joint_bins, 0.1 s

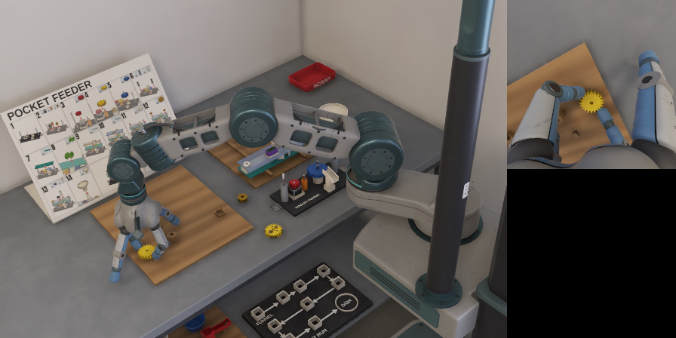R joints -29 -26 60 53 0 66 37, 511 504 28, 0 0 -100, 95 30 0, 38, tips 0 -29 157, 107 0 151, 0 29 157, -106 0 152. Torso joints 564. Base. Camera -590 934 1148, 65 -44 -62, -61 -79 -8

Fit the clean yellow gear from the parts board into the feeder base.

128 128 121 128 128 134 128 37 128 128 128 128 128 128 128 128 128 129 128 129 128 128 128 128
